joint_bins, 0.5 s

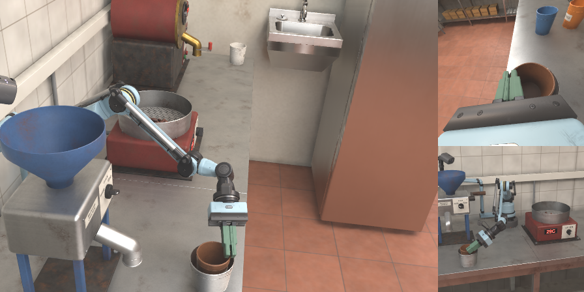R joints 17 56 124 -57 66 -107, 527 -333 103, 17 -85 -50, -98 -21 4, 4. Camera 508 -1163 890, -3 86 -51, 99 8 8

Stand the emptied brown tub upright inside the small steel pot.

128 129 129 128 128 128 61
